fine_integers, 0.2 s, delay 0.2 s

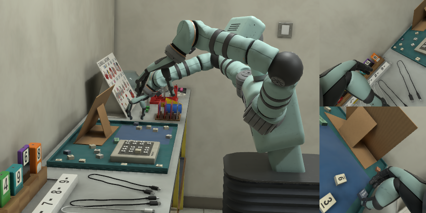R 593 -433 48, 0 1 -100, 99 12 0, 35, tips 12 15 105, 18 63 106, 3 63 105. L 439 348 316, 0 0 -100, -100 0 0, 81, tips 13 10 103, 18 -89 104, 3 -90 105. Base. Camera 303 1880 616, 8 -97 -22, -100 -9 3
59280,-43277,4755,-20809,-23513,-84,3522,1248,1514,10476,1767,6296,10574,311,6296,10532,43889,34849,31639,22210,-22182,-6,8060,1271,1032,10332,1780,-8903,10426,345,-8952,10525,0,0,0

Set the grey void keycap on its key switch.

59253,-43294,3879,-20817,-23542,-56,3520,1322,1526,10478,1764,6302,10572,315,6302,10528,43879,34837,31656,22207,-22178,6,8060,1271,1032,10331,1780,-8903,10426,345,-8952,10525,2,6,2
